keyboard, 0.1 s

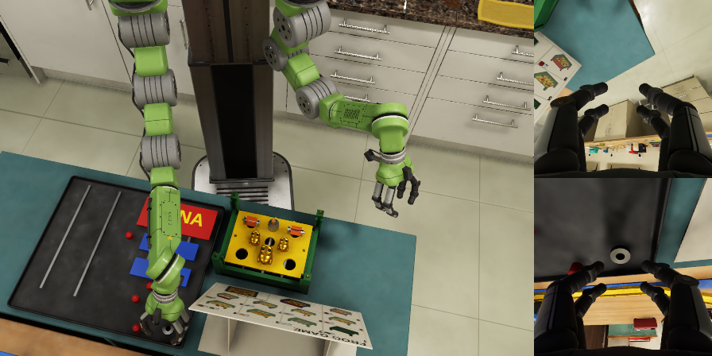R -276 1316 304, -13 91 -38, 95 0 -32, 51, tips 19 -34 147, 18 34 147, -18 34 147, -18 -34 146. L 335 1107 578, 23 90 -36, 78 5 63, 43, tips 18 30 146, 18 -29 146, -18 -30 146, -18 29 146. Base. Camera 1363, 0 86 51, 100 0 0

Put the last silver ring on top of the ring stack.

R> a2 f5 w1 x7 thumb 0 6 0 index 0 -6 0 middle 0 -6 0 ring 0 5 0 L> x1
